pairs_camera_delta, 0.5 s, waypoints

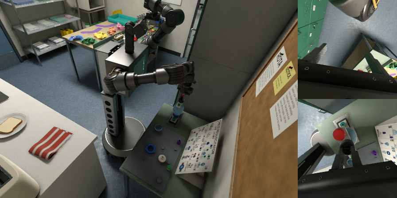R 268 -9 1204, -9 72 69, 74 52 -44, 20. L 27 -608 1272, -9 60 80, -96 -26 8, 110. Base. Camera 1807, 9 -71 -69

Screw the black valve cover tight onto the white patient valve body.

R: position x=+0 y=+1 z=+1 rotation rx=-5.6 ry=+44.9 rz=+43.6 grip=-20 | L: position x=+0 y=+0 z=+0 rotation rx=+0.0 ry=+0.3 rz=+0.4 | base forward=+0 left=+0 turn_left=+0.0
